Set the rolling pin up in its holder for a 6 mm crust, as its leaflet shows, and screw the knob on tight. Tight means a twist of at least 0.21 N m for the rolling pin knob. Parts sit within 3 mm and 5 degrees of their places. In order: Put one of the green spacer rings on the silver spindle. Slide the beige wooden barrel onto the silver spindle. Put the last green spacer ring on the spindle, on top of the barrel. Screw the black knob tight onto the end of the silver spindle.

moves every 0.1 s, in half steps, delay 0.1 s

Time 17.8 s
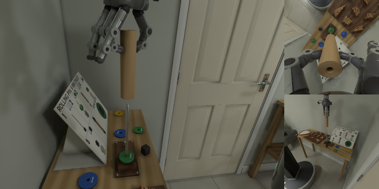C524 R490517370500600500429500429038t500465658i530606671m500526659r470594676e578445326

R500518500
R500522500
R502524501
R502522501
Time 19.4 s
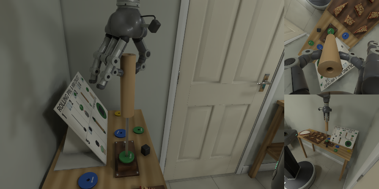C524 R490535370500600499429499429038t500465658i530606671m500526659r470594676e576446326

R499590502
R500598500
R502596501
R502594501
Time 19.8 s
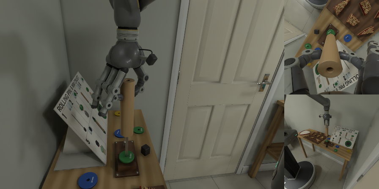C524 R490556370500600499429500429038t500465658i530606671m500526659r470594676e571448327

R500590500e464522501
R500576500
R501556498
R503538499
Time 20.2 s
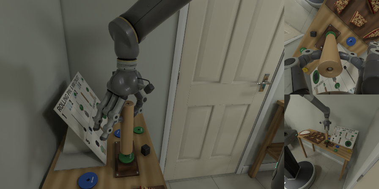C524 R490574371500600499429500429038t500465658i530606671m500526659r470594676e563453328

R502528501t500511496m500480490
R500516500t500504499m500493498
R500504500t500499501m500500501
Rt500499503m500502500
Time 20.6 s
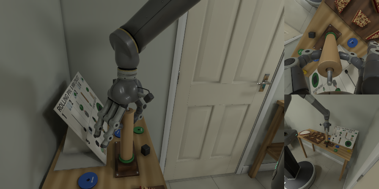C524 R490579371499600500429499429039t500464659i530606671m500526659r470594676e561455329

Rt500498505m500503500
Rt500496508m500503499
Rt500491512i500509494m500512509r500514493
Rt500493509i500510493m500511510r500517491
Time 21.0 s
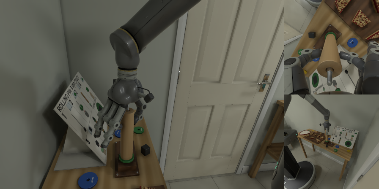C524 R490580371499600500429499429047t500460666i530607671m500530660r470595676e561455329

Rt500498502r500517490
Rt500499497i500505496r500516489
Rt500502495i500505496r500513490
Rt500501497i500505496r500509493
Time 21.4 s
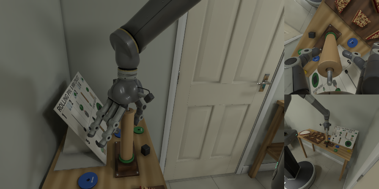C524 R490580371499600500429499429063t500455670i530616664m500541669r470617663e561455329

R500494500t500503497i500505496r500505496
R500480500t500502498i500505495
R500458500i500505496r500501499
R502434501i500505496
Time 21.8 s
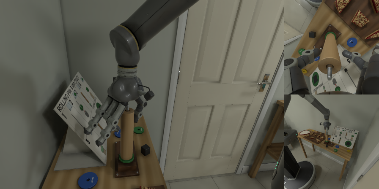C524 R490576371499600500429499429060t500457667i530620661m500541669r470625657e562454329

R499424509500502500500t500502498i500504496m500499500
R492434535500506500500t500503500i500501498m500494499r500500499
R489460559502514501500t500501497i500501499m500498497r500502498
R491498575503524502500t500502500i500500501m500495499r500502498
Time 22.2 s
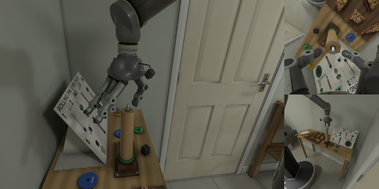C524 R489562376498600500427499432055t500460666i530623658m500538669r470621660e567451329

R498522574505532503500t500498500i500501499m500502498r500504496e473520514
R504532566506536506500t500500501i500499501m500499499e475520510
R506534555506534506500t500503500i500497502m500495498r500501499e480516509
R510538551507534504500t500500499i500503497m500502500r500505496
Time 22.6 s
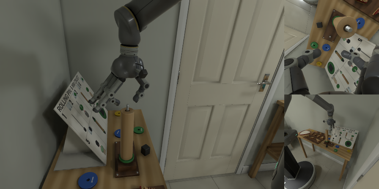C524 R489566391496600504412499452054t500460665i530621660m500536666r470620661e562455332

R510540549507534504500i500505496m500503500
R509542546508534505500t500498499i500505496r500505496
R511544542510534504500i500505496r500504496
R512542541508534503500r500502498
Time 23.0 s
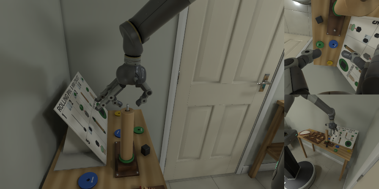C524 R491575402495599510403498477055t500460664i530624658m500538666r470623658e557459334

R512544538508534503500i500501499
R512546538508534503500
R511546535509534501500
R513546536507534500500
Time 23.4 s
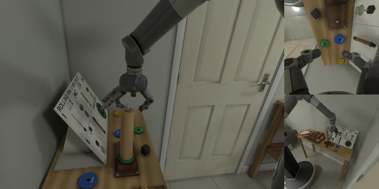C524 R493585411498599517400497504056t500459664i530625657m500538666r470625657e551465335

R514548535507534500500
R513550536509534501500e460546496
R512552533509532501500
R513554532508534498500
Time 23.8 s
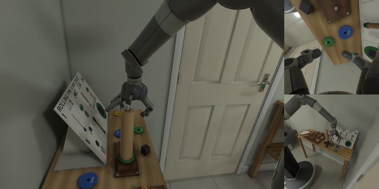C524 R496597419504597522405497530056t500459664i530625657m500538666r470625657e542474335

R513556532507534497500
R513558532507532497500
R511556528508530498500
R511546521506524499500
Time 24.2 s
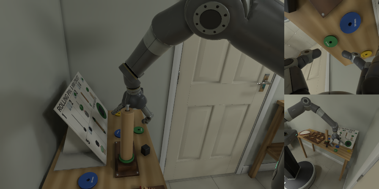C524 R499609426512596525416497554056t500459664i530625657m500538666r470625657e534487337

R507530511503514499500
R504514505502506501500
hold
hold
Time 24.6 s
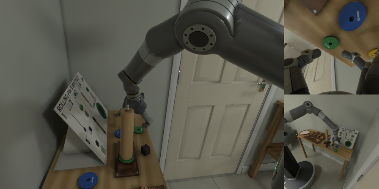C524 R501615429515596525422496562056t500459664i530625657m500538666r470625657e530495339

hold
R502512501
R502528504
R504536505
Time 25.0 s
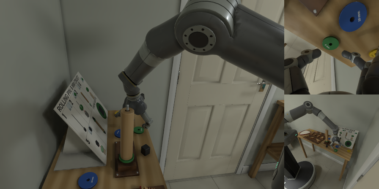C524 R501617429515596525421496562056t500459664i530625657m500538666r470625657e530495339

R502536504
R502532501
R500524500t500502497m500496494
R500516500t500505494m500495494e493516496
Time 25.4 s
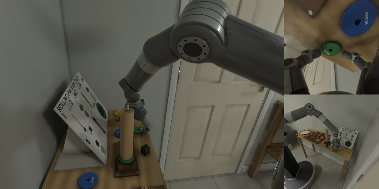C524 R501624429515596525422496562055t500459664i530625657m500538666r470625657e529500341

R500508500m500496495e496510495
R500506500m500496498
Rt500500501m500501500
Rt500499504i500497502m500497499r500497503
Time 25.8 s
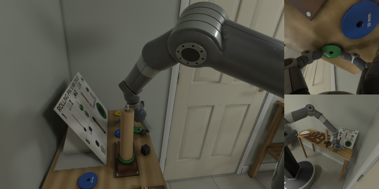C524 R501626429515596526421496562047t500463658i530625657m500534660r470625657e528502341

Ri500493506m500496499r500493506
Rt500501503i500493506m500494498r500493506
Rt500503498i500492506m500494498r500492506
Ri500492506r500492506
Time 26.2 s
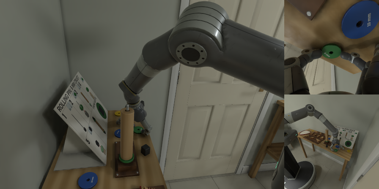C524 R501626429515596525421496562048t500462661i530618662m500533660r470619662e528502341

R500494500i500492506r500492506
R501486498i500492505r500492505
R501480498i500492505r500494504
R499472494i500494504r500495503
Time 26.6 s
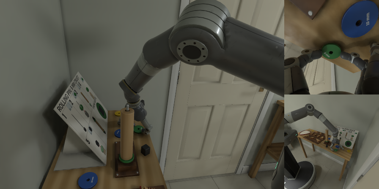C524 R501624429515596525421496562047t500463660i530609669m500533660r470608669e529501340

R495458485i500493504r500495503
R493442474501502498500
R492428464499504497500
R488416459498504499500
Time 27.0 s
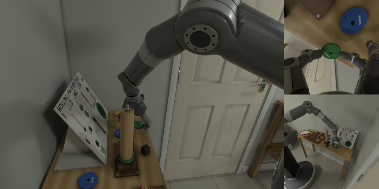C524 R500614425515595526422496562047t500463660i530602673m500533660r470603672e530495336

R487412457i500499500r500498501
R488414455499504497500e518458452
R486414454e519462455
R485416453499504497500e521462459
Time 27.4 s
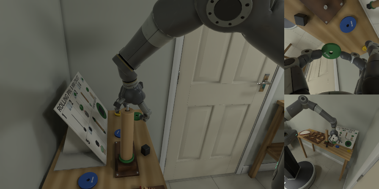C524 R497594415516595525424496564047t500463660i530600674m500533660r470602673e535484326

R486416451e524462461
R485418448498502499500e525464464
R486418447498504499500e525468464
R486420444499504497500
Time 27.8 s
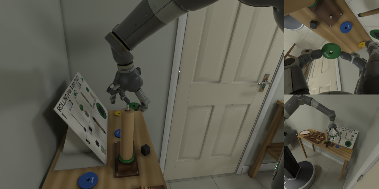C524 R494576404516596524425496566047t500463660i530600673m500533660r470602673e540474317

R486424439
R486426435499504497500
R488430432
R491436428497502498500
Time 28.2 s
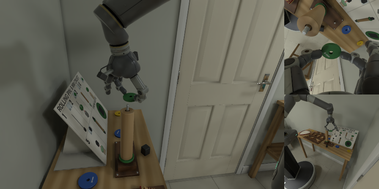C524 R491559390518595524426496568047t500463660i530600673m500533660r470602673e547467309

R494444426497504498500
R498454431
R499470445
R500482462499502497500
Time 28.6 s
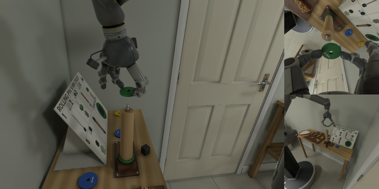C524 R490547374518596523427497569047t500463660i530600673m500533660r470602673e555461302

R502494482
hold
R500500500
hold
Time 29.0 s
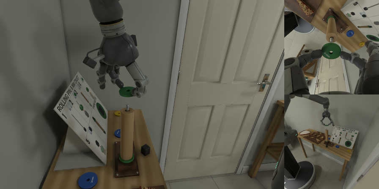C524 R491546371519595522428498570047t500463660i530600673m500533660r470602673e556460300

R500502500t500504498m500493498r500498500
R500510500496500502500t500505498i500498501m500492498r500497501e498504499
R499522502492500505500i500496502r500496502
R501534503489500507500t500506498i500496502r500496502
R501540503488500509500i500496502m500491497
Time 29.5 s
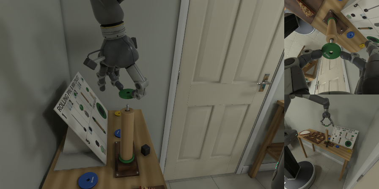C524 R490549371518596520428499570047t500463660i530599674m500533660r470599674e556461300

R501536503491500506500
R502528501
R500524500
R500524500
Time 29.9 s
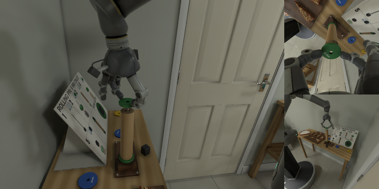C524 R490557371514598513428501570047t500463660i530595676m500533661r470596676e555461303

R500522500
R500520500t500504498m500493498
R500512500t500501499m500498499
R500504500t500499501m500501500
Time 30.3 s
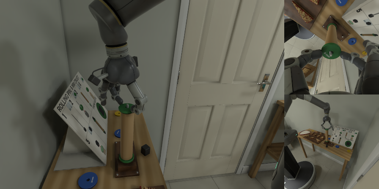C524 R490562371514598513428501570047t500463660i530595676m500533661r470596676e553463303

Rt500498503m500502500
Rt500497505m500504503
R500500500t500497505i500513493m500507507r500513493
Ri500517491r500520489
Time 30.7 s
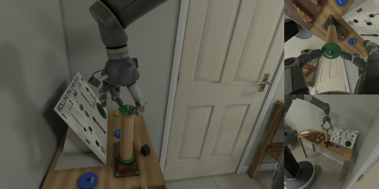C524 R490562371514598513428501570051t500461662i530595676m500535661r470596676e553463303

Ri500517490m500502504r500520488
R502498501t500501498i500515489m500499500r500515489
R502484501i500513490r500510492
R507472504499500502500t500503495i500510492m500495494r500507494
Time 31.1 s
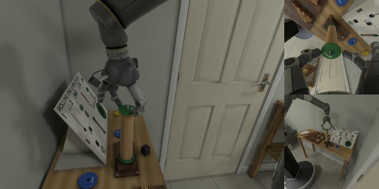C524 R490562371514598513428501570058t500459666i530614665m500540667r470617663e553463303

R530482524494502510500t500505493m500495493e528472515
R554504546488506519500m500496495r500501499e541460533
R566530557485506524500m500498498e540460549
R564552556484506525500e532470555
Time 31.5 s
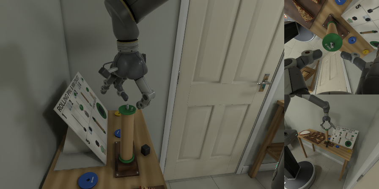C524 R496560376507599509430498571047t500464659i530624657m500534661r470623659e559457306

R554570546485506524500t500501500e516486557
R545582537487506520500t500499504i500499501m500495499r500501499e502498558
R536590529490504520500t500500502i500501500m500499500r500502498e490508557
R527594524491504518500t500501500i500500501m500497499r500501499e480516558
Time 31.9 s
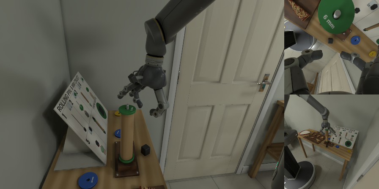C524 R508574386490599497433495574045t500464658i530624657m500532660r470623659e563453319

R520598517492504516500i500501499m500502500r500503497e472524563
R513600513492504516500e470532566
R509596508493504515500e471536565
R507588504494504513500i500504496r500504496e474538561
